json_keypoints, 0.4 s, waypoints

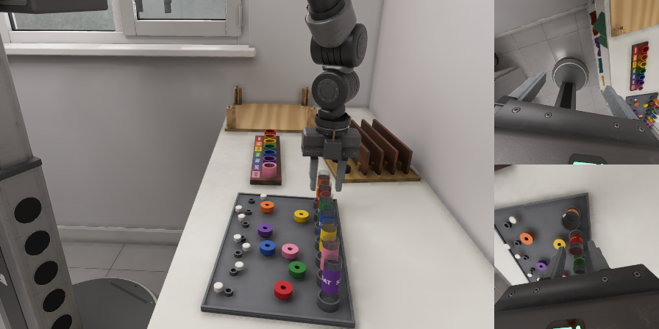R 211 -684 96, -1 0 -100, 47 -88 0, 42. L 457 10 418, 0 0 -100, 0 -100 0, 110. Camera -478 -911 473, 77 47 -42, 52 -85 0
{"right": {"points": [212.1, -683.9, 215.7, 196.9, -656.4, 95.8, 226.0, -711.3, 95.6]}, "left": {"points": [457.5, 9.9, 537.5, 457.4, -55.0, 417.5, 457.4, 75.0, 417.6]}}

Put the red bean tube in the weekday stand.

{"right": {"points": [212.3, -683.5, 212.0, 197.2, -656.2, 92.0, 226.2, -711.0, 91.9]}, "left": {"points": [457.4, 10.1, 537.6, 457.4, -54.8, 417.6, 457.3, 75.2, 417.6]}}
